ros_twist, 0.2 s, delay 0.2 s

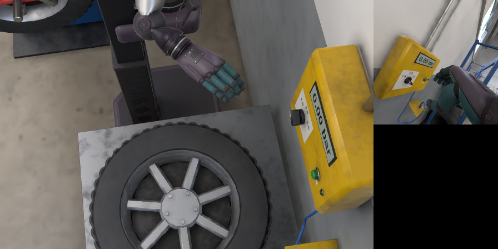R 162 -409 1353, 52 -44 -73, 43 -61 67, 51, tips 15 14 124, 21 80 125, 4 80 125, -12 81 122, -27 83 109. Camera 11 -893 2406, 3 36 -93, 99 -15 -2

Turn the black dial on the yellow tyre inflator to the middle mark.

twist: {linear: {x: 0.055, y: -0.020, z: -0.050}, angular: {x: -0.13, y: -0.65, z: 0.11}}
gripper: {position: 0.052}
thumb: {thumb_x: 0.000, thumb_y: 0.000, thumb_z: 0.000}
index: {index_x: 0.000, index_y: 0.000, index_z: 0.000}
middle: {middle_x: 0.000, middle_y: 0.000, middle_z: 0.000}
ring: {ring_x: 0.000, ring_y: 0.000, ring_z: 0.000}
little: {little_x: 0.000, little_y: 0.000, little_z: 0.000}
